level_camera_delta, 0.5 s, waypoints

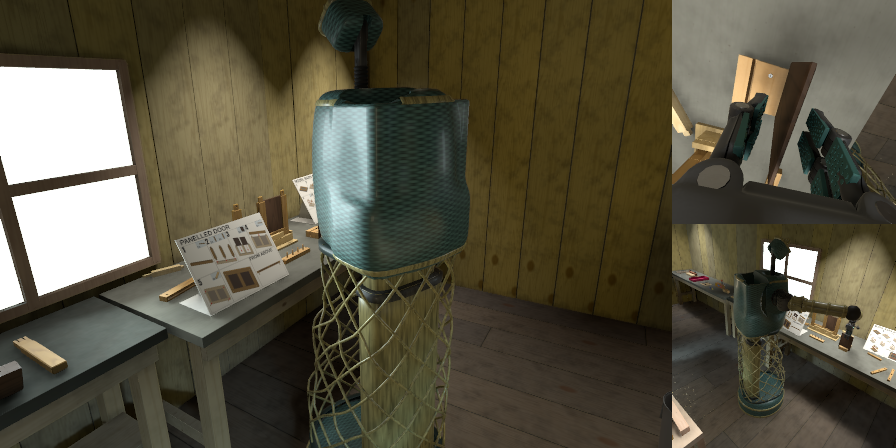R -83 567 2169, 0 100 0, 83 0 -55, 49. Base. Camera 738, -1 29 96, 100 4 0

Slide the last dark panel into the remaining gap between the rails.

R500502500500500500460 B500500500
